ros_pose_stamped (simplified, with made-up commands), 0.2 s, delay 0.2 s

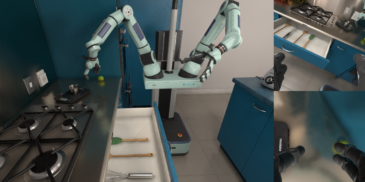R 212 -702 264, -43 -27 -86, -81 54 23, 66, tips 0 -45 176, 15 44 178, -15 44 178. L 504 8 391, 15 -81 -57, -88 -37 30, 152, tips 0 92 177, 15 -91 178, -15 -91 178. Camera 1334 -354 681, -89 2 -46, 3 100 -2
right_pose: {position: {x: 0.2120, y: -0.7016, z: 0.2635}, orientation: {x: 0.479, y: -0.838, z: 0.014, w: 0.262}}
right_gripper: {position: 0.0665}
right_thumb: {thumb_x: 0.0000, thumb_y: -0.0452, thumb_z: 0.1763}
right_index: {index_x: 0.0152, index_y: 0.0436, index_z: 0.1781}
right_middle: {middle_x: -0.0152, middle_y: 0.0439, middle_z: 0.1780}
left_pose: {position: {x: 0.5039, y: 0.0075, z: 0.3905}, orientation: {x: 0.772, y: -0.431, z: 0.296, w: 0.360}}
left_gripper: {position: 0.1523}
left_thumb: {thumb_x: 0.0000, thumb_y: 0.0921, thumb_z: 0.1765}
left_index: {index_x: 0.0152, index_y: -0.0906, index_z: 0.1780}
left_middle: {middle_x: -0.0152, middle_y: -0.0906, middle_z: 0.1780}

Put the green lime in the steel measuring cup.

right_pose: {position: {x: 0.1778, y: -0.6818, z: 0.2601}, orientation: {x: 0.362, y: -0.898, z: -0.011, w: 0.252}}
right_gripper: {position: 0.0671}
right_thumb: {thumb_x: 0.0000, thumb_y: -0.0456, thumb_z: 0.1764}
right_index: {index_x: 0.0152, index_y: 0.0439, index_z: 0.1781}
right_middle: {middle_x: -0.0152, middle_y: 0.0443, middle_z: 0.1780}
left_pose: {position: {x: 0.5041, y: 0.0076, z: 0.3905}, orientation: {x: 0.773, y: -0.431, z: 0.296, w: 0.360}}
